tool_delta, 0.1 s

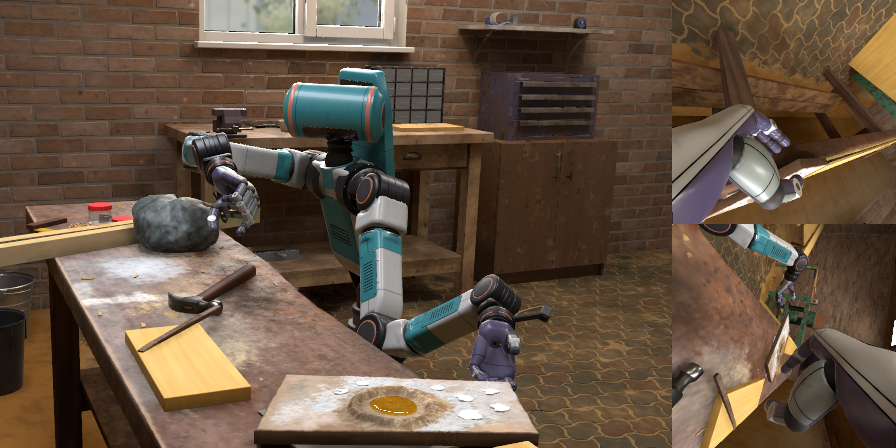R -196 359 1615, -25 58 -78, 95 0 -31, 21, tips 15 20 122, 15 75 123, 7 36 87, -9 31 79, -18 32 70. L 301 511 1323, -4 -27 -96, 15 -95 26, 42, tips 15 -20 121, 21 -76 123, 4 -76 122, -13 -76 120, -28 -78 107. Camera 525, 1 21 98, 100 -3 0

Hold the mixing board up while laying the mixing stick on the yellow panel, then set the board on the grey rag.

R500500500500500500501t500500500i500500500m500500500r500500500l500500500 L501502498500500500501t500500500i500500500m500500500r500500500l500500500
